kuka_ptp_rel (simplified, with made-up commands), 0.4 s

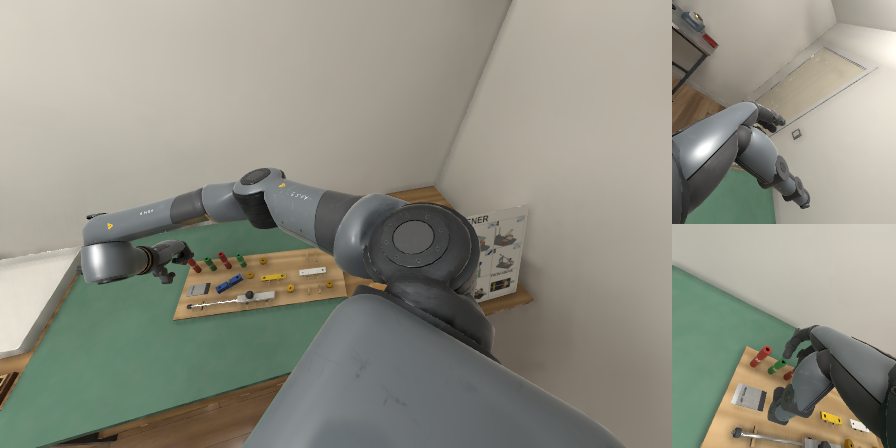R joints 73 25 -74 54 -136 88 -72, 668 -105 979, 3 -1 -100, 49 -87 2, 28, tips 17 16 108, 27 77 109, 6 44 75, -13 40 67. L joints -47 80 69 137 -122 33 -39, 486 277 1418, 75 -67 -2, -66 -74 11, 96, tips 17 13 122, 29 -106 123, 6 -107 125, -18 -107 121. Torso joints 795. Base. Head -57 48. Camera 94 -66 1548, 37 -56 -74, -83 -55 0

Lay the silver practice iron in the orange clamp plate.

R: PTP_REL {A1 -0.78, A2 -6.48, A3 0.08, A4 -10.76, A5 -0.57, A6 -5.32, A7 -4.91}
R: GRIP(28.4)
